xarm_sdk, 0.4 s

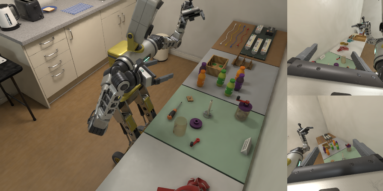R 341 -212 538, 41 91 -7, 91 -41 -2, 110. L 244 348 539, 60 -80 -7, -78 -56 -28, 110. Base. Camera 701 -888 1079, -41 61 -68, 83 56 0
right.set_servo_cartesian([341.3, -211.7, 537.8, -166.5, -85.9, 52.5])
right.set_gripper_position(850)
left.set_servo_cartesian([243.5, 347.8, 539.2, -104.1, -73.4, -129.7])
left.set_gripper_position(850)
base.move(0.0, 0.0, 0.0)

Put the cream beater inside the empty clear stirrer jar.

right.set_servo_cartesian([356.7, -176.7, 504.7, -165.9, -80.2, 50.7])
right.set_gripper_position(455)
left.set_servo_cartesian([243.7, 347.7, 539.2, -104.2, -73.4, -129.7])
base.move(-0.1, 0.0, 0.0)
